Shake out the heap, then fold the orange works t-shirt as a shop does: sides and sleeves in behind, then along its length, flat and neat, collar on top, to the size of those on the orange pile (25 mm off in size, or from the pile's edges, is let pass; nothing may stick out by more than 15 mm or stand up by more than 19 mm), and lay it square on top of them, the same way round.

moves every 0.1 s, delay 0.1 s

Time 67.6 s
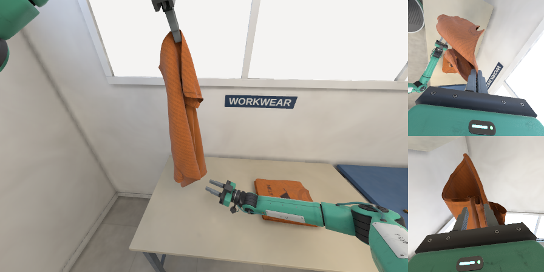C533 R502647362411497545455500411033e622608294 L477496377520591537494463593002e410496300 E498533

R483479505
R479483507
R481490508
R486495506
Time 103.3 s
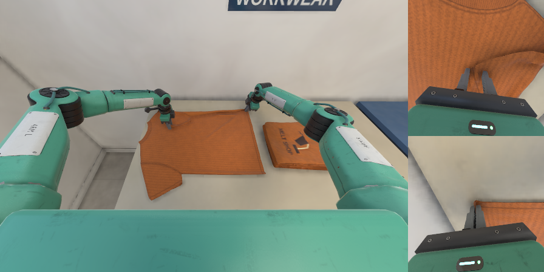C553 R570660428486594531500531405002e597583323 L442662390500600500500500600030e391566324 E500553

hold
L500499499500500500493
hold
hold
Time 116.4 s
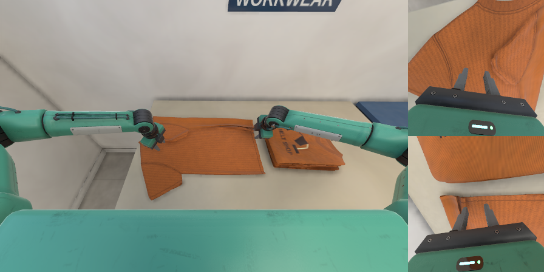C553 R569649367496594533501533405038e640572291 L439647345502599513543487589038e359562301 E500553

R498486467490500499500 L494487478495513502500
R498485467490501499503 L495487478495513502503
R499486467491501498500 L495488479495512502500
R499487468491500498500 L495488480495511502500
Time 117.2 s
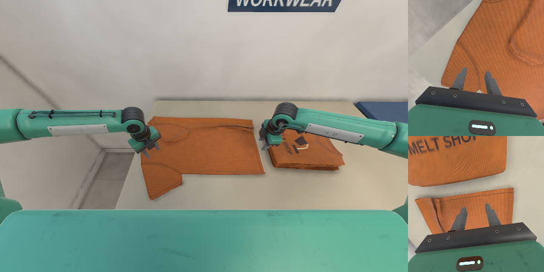C553 R568639343500600509500509400044e644567287 L436639330500600500570500572044e354557295 E500553

hold
hold
hold
L500499499
R499500498 L502499503500501500503
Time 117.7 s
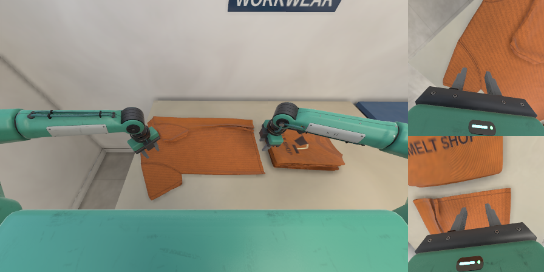C553 R568639342500600508500508400044e644567286 L436638329500600500571500571044e354557295 E500553

R499501495 L505501511e507498510
R500502491499500500500 L508503520500503500500e511499515
R501503488e501498498 L510505527500504500500e516500519
R500504486498500500500 L512506531500505500503e518502521
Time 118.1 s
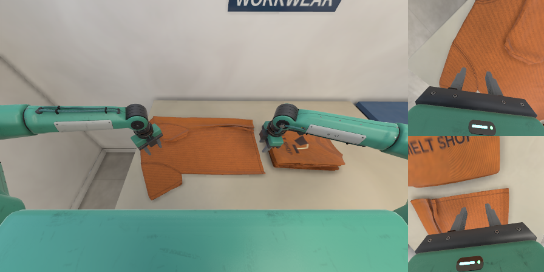C553 R568639340500600508500508400044e645567286 L438639335500600500573500569047e357556298 E500553

R500504485498500500500 L512506533500506500500e522503523
R500505484498500500497 L512507533500506500503e521505521
R500505484498500500497 L513506534501506500500e521505520
R499505484498500500500 L513507533501507499503e523505520
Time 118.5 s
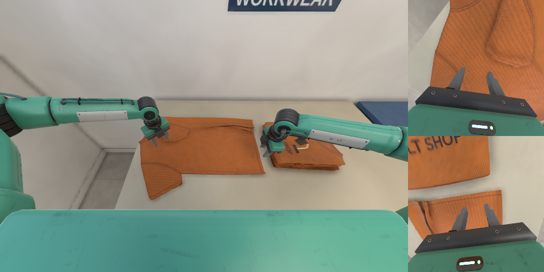C553 R568641334500600505500505400041e646567284 L443642349500600499578501563053e365557307 E500553

R500507483498500500500 L512508532501507500500
R500507482497500500500 L512510531501508500504
R500509480497500500500 L512512530501510500500
R500512478498500500496 L511517527500508500500
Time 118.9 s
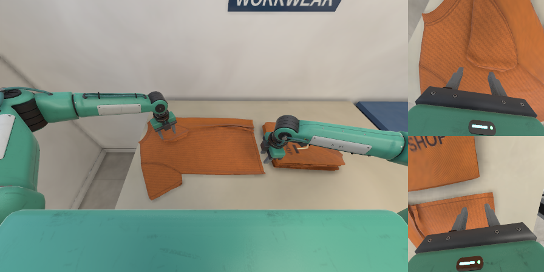C553 R568645327500600501500501400041e647568282 L448646363500600500585500553060e374559314 E500553

R499517475 L511522524
R499518476499500500500 L509522518
R500515483 L505519510e514510507
R500509490 L502512504
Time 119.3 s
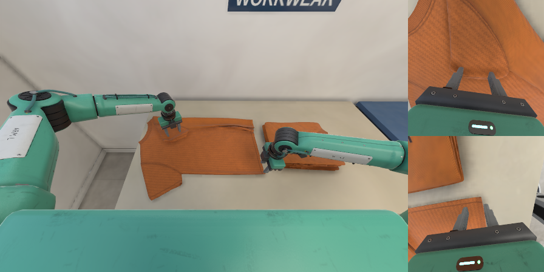C553 R568652318500600500500500400037e648570278 L452655372499600499587501549060e383565320 E500553

hold
hold
hold
hold
hold
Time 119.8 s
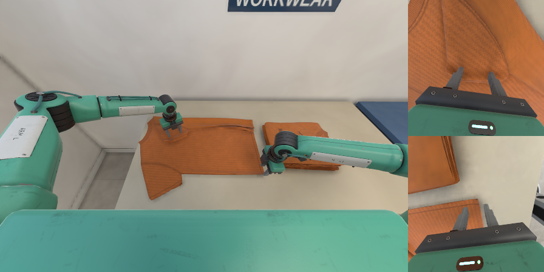C553 R568654316500600500500500400037e648571278 L452658373500600500587501549060e385567321 E500553

R499500500
hold
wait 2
L499502499
L500505498
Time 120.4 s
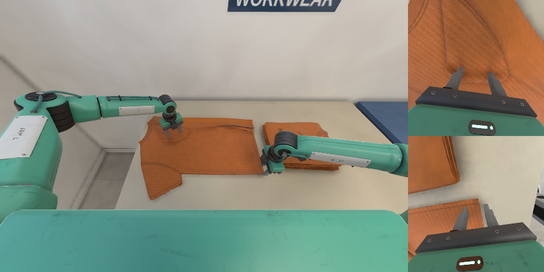C553 R568654317500600500500500400037e648571278 L452658373500600500587501549060e384567321 E500553

L501508497
L502508496
L503506494
L504504492
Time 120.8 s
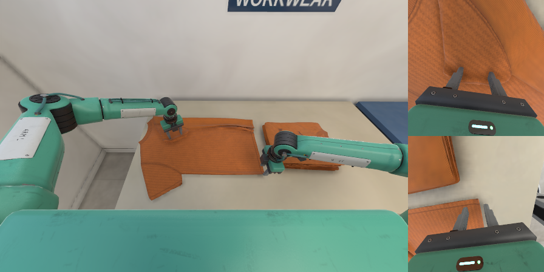C553 R568654317500600500500500400037e648571278 L453661372500600500587501549060e385568321 E500553

L504502490
L504501490
L503500491
L502500493
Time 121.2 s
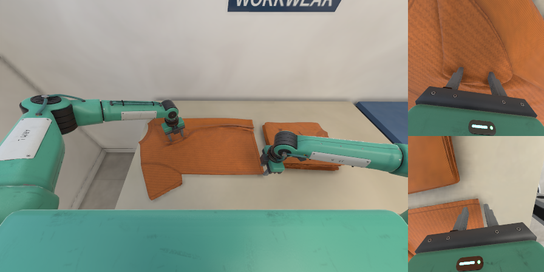C553 R568654317500600500500500400037e648571278 L455662369500600500587501549060e385569321 E500553

hold
hold
L500499499
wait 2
L499499501
L498499503
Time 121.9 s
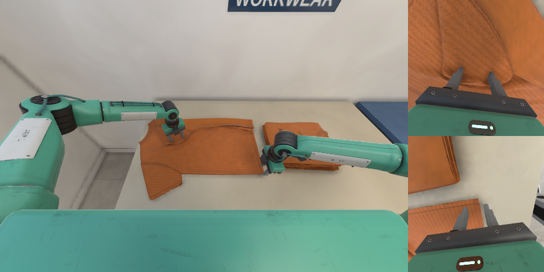C553 R568654317500600500500500400037e648571278 L456662367500600500587501549060e385569321 E500553

L496500505
L495500507
L495499507
L495499507
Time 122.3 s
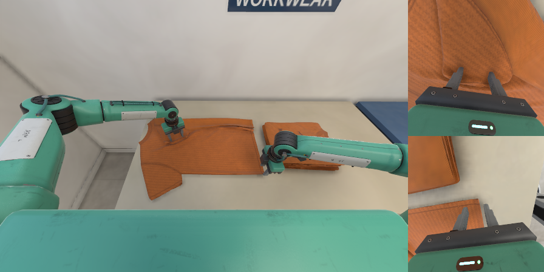C553 R568654317500600500500500400037e648571278 L454662370500600500587501549060e385569321 E500553

L496499505
L497499503
L498499502
hold
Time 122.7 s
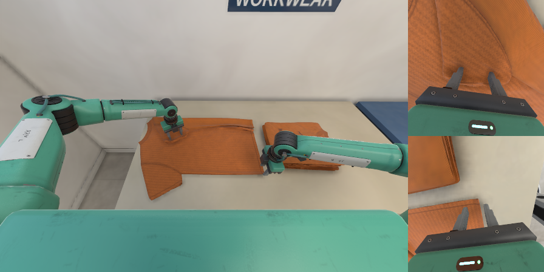C553 R568654317500600500500500400037e648571278 L453662372500600500587501549060e385570321 E500553

hold
hold
L500496498e501496501
L501492497e500494501
L501488496e498492500
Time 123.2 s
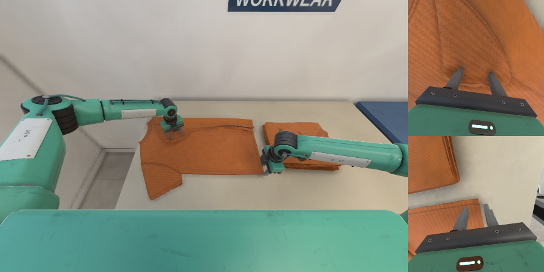C553 R568654317500600500500500400037e648571278 L453662372500600500587501549060e385569321 E500553

L501486495
L501487496
L501491496
hold
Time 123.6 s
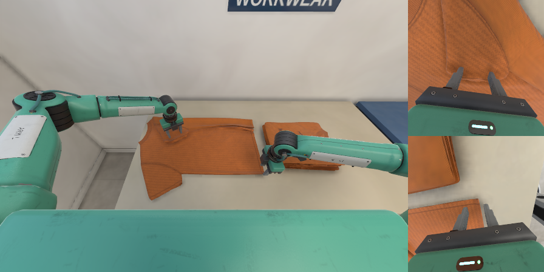C553 R568653317500600500500500400037e648571278 L453657371499600500587501549060e384566321 E500553

L500498499
hold
hold
L498499497500501500500
L496499494500502500497
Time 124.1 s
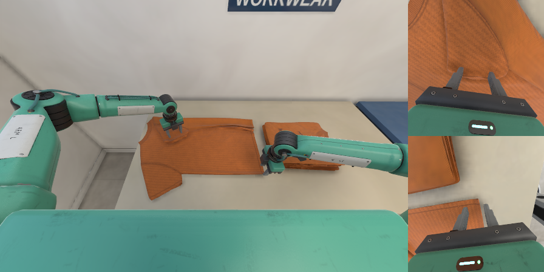C553 R568654317500600500500500400037e648571278 L454656371500600500587501549060e384565321 E500553

L494499492500502500500
L492500490500503499500
L491501489500504499500
L492502489500504500497
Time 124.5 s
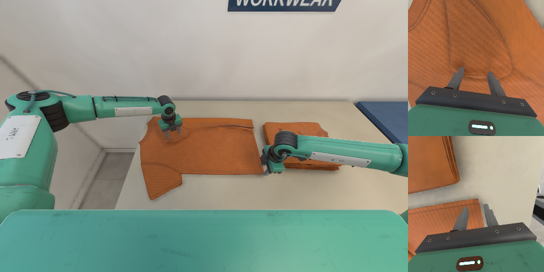C553 R568654317500600500500500400037e648571278 L452656368500600500589500546057e381565319 E500553

L495504490500504500500
L498507492500503500500
L500510494
L501510496
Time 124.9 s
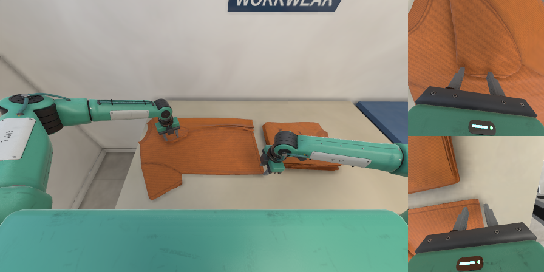C553 R568654317500600500500500400037e648571278 L450658364500600500591500541054e378566317 E500553

L500509497
L500506499
L500503499
hold
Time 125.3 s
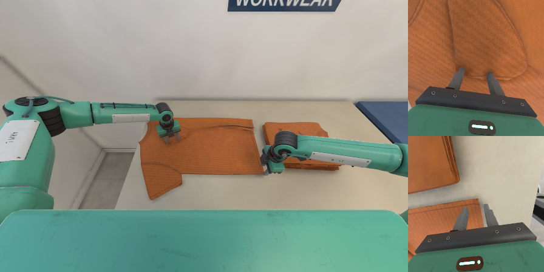C553 R568654317500600500500500400037e648571278 L450662363500600500591500541054e379568317 E500553

hold
hold
L500491498
L500482496501501500497e496489499
L499477494501504500496e496487499
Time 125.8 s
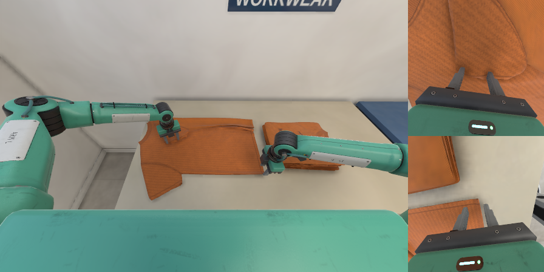C553 R568654317500600499500499400037e648571278 L450660363500600500591500541053e379568317 E500553

R500498499 L499479492500508500500e495488498
L498483491500512500500e494490497
L498486489500515500500
L497487485500516500500
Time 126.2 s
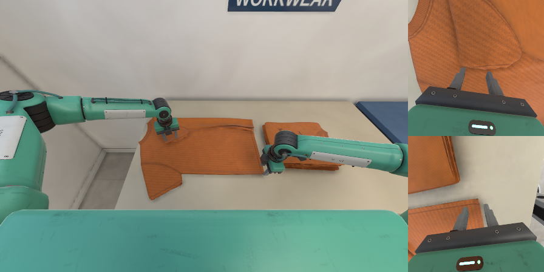C553 R568653317500600500500500400037e648571278 L450652360500600500596500529050e376562316 E500553

L497487482500516500500
L495487479500517500500
L495486478500516500497
L495486477500516500500
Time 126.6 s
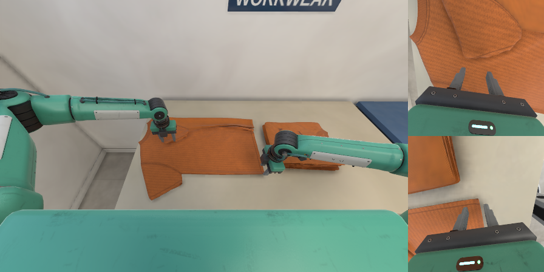C553 R568653317500600500500500400037e648571278 L449647353500600500600500505048e372559313 E500553

L496488476500516500500
L495490476499516500500e492492493
L495491476499516501500e491490493
L495493477500516500500
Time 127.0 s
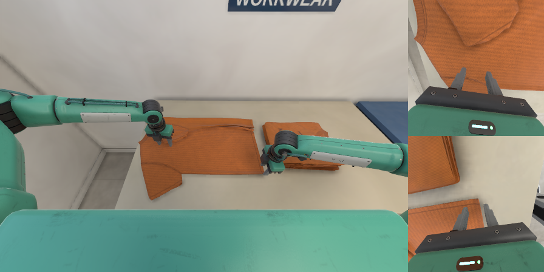C553 R568653317500600500500500400037e648571278 L447642344500600500598500482047e367556309 E500553

L496496479500516500497
L496498482500516500500
L497499485500516500500
L497499487500516500500
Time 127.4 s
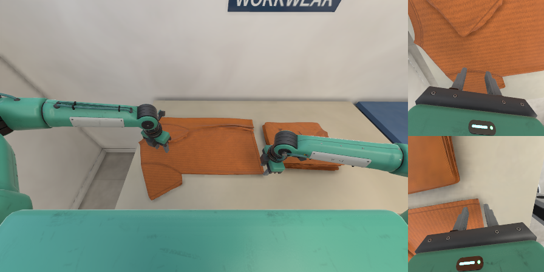C553 R568653317500600500500500400037e648571278 L445641336500600500592500460044e364555306 E500553

L497499487500516500500
L497499487500516500500
L497500487500516500497
L497500487500516500500e499495498
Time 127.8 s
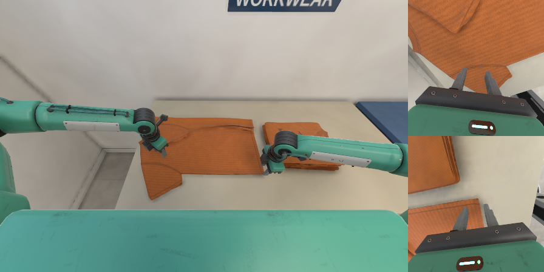C553 R568653317500600500500500400037e648571278 L444641331500600500580500440042e361554304 E500553

L497500487500516500500e497496497
L497500487500516500500
L497500486500516500500
L497500486500516500500
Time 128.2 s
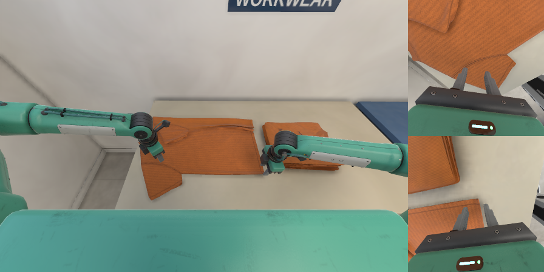C553 R568654317500600499500499400037e648571278 L443641326500600500564500423041e360554302 E500553

L496500486500516500497
L496501487500516500500
L497501487500516500500
L497501486500516500500
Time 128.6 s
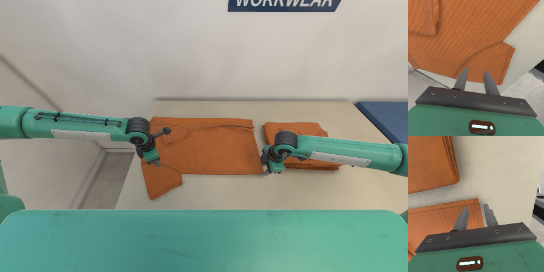C553 R568654317500600500500500400037e648571278 L442642320500600500544500410038e358554300 E500553

L497501486500516501500e497496498
L496501486500516501500
L497501486500516500500
L497502486500515500500
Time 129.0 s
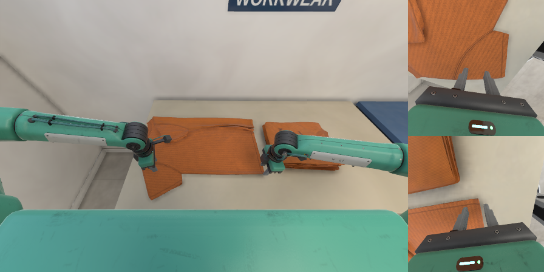C553 R568653317500600500500500400037e648571278 L441642315500600500522500403038e357552298 E500553

L497502486500515500500
L497502489500512500500
L498501492500509500500
L498501496500505500500
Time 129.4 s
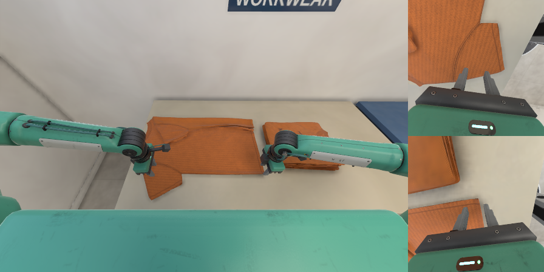C553 R568653317500600500500500400037e648571278 L440643310500600500503500400038e355553296 E500553

L499500498
hold
hold
R500500499
Re499497502 L500500499e502497502
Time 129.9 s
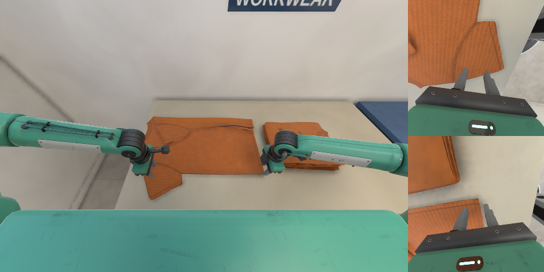C553 R568653317500600500500500400037e648571278 L439643310500600500500500400038e355553296 E500553

Re498494503 Le503495503
Re498492504 Le503494504
Re497492504 Le503494504
R499500499e497491503 Le504493504
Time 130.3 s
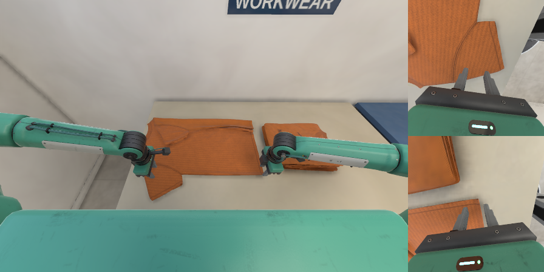C553 R568656317500600500500500400037e648572279 L439646310500600500500500400038e355554297 E500553

Re496489504 Le504491505
Re496489504 Le505491505
Re496488504 Le505491505
Re496488504 Le505491505
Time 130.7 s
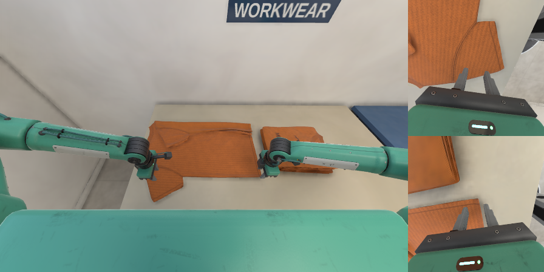C553 R568665317500600499501499400037e646576280 L439654309500600500500500400038e357559298 E500553

R500499499e496489504 Le504492504
Re497491503 L500499500e504493504
Re497493503 Le503494503
R500498499
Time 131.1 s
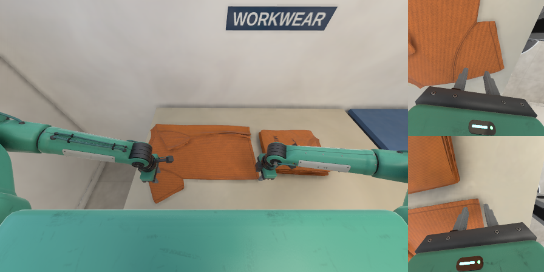C553 R568672317500600499501499400037e645579281 L439662310500600500500500400038e358563300 E500553

Re499497501 L500498499e501497501
hold
hold
hold
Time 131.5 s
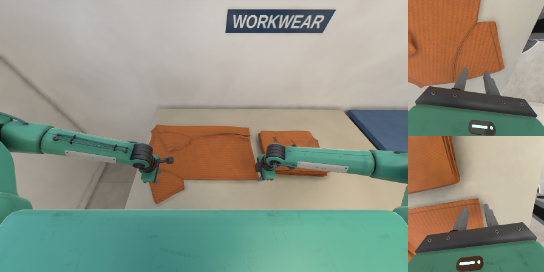C553 R568674317500600500500500400037e644579281 L439663310500600500500500400038e359564300 E500553

L500499499
hold
R500500499 L500502495
R500501499 L499505488
R500502499 L499510481e495514493
R500502499 L499513475e494522489
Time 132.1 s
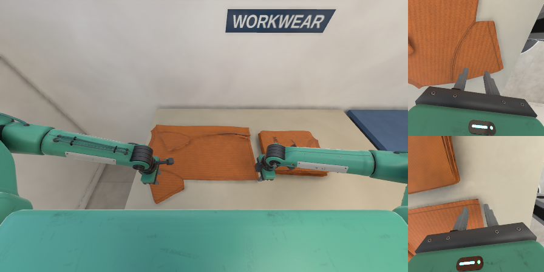C553 R568674317500600500500500400037e644579281 L439664308500600500500500400038e359565300 E500553

R501503498 L498515471e495522489
R501503498501501500500 L498516470
R501503498 L499516470
R501503499 L499516470
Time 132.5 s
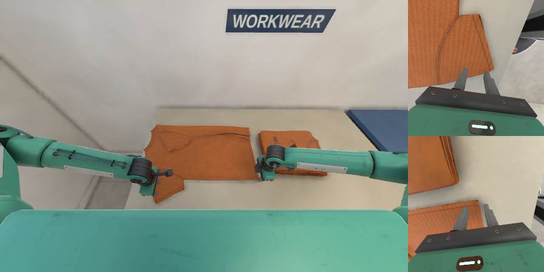C553 R569675317500600500500500400037e645580281 L439670297500600500500500400038e357573296 E500553

R501503499 L499513474e496518489
L499510480
R500501499 L499506488
L499502495
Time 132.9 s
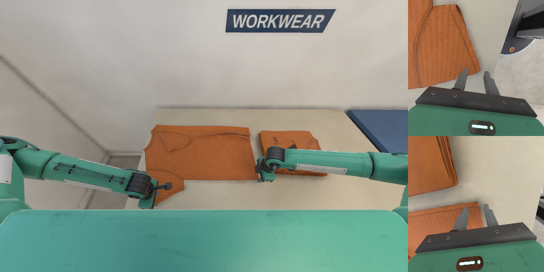C553 R569677316500600500500500400037e644580281 L439676287500600500500500400038e356580292 E500553

hold
hold
L500500499
R500501499 L500502499
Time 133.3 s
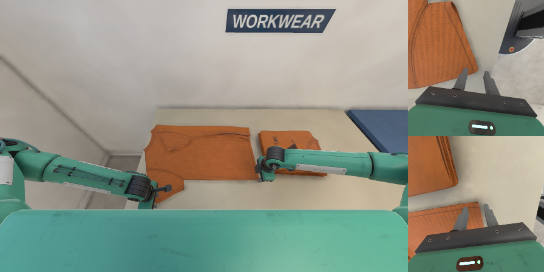C553 R569677316500600500500500400037e644580281 L438677286500600500500500400038e356581291 E500553

R500504500 L501504500
R499507500 L501507501
R499509500 L501509501
R499509500 L500510500
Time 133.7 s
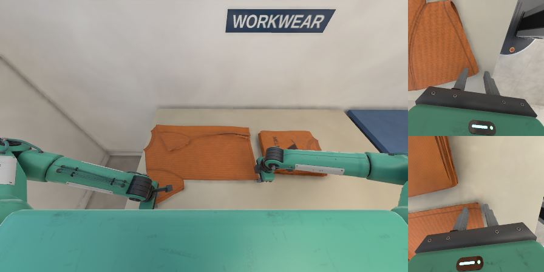C553 R569679317500600500500500400037e644581282 L439679286500600500500500400038e356582292 E500553

R500509500 L500509500
R500507500 L501507500
R500505500 L501505500
hold
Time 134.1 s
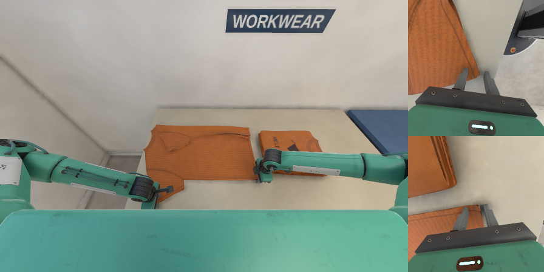C553 R569683317500600500500500400037e643583282 L439683286500600500500500400038e358584293 E500553

hold
R500501499500500500494 L500501501500500500493
R500500499499500500487 L500501503500500500486
L500501503
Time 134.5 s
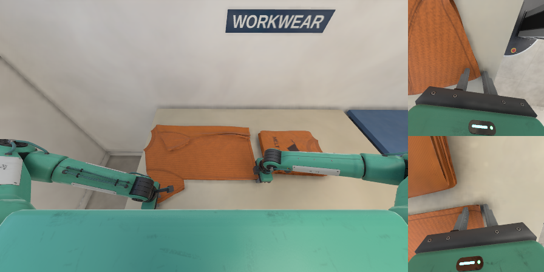C552 R569683318500600501500501400026e643583283 L439683287500600501500501400024e358584293 E500553

R500500498500500500491 L499501503499500500492
L499501503
R500501498500500500494 L499501502500500500494
L499501503
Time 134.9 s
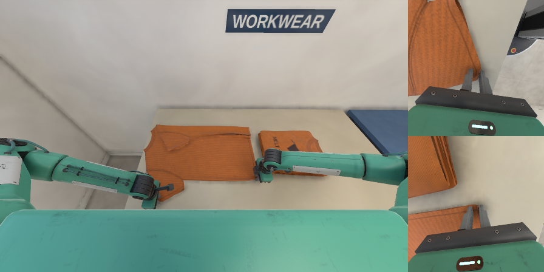C552 R569683317500600501500501400009e643583282 L439683289500600500500500400010e358584293 E500553

R499500499499500500495 L499501502500500500495
R499501499499500500495 L500501503500500500495
R500501499 L500501502
hold
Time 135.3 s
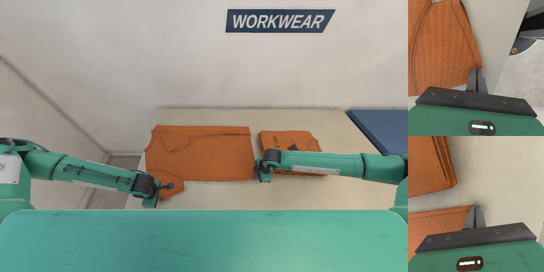C552 R569683318500600500500500400003e643583283 L439683290500600500500500400003e358583293 E500553

L499501500
L499501500
hold
R500500498
R500499497 L499499500
R500498495 L499497500
R501496493 L499495499
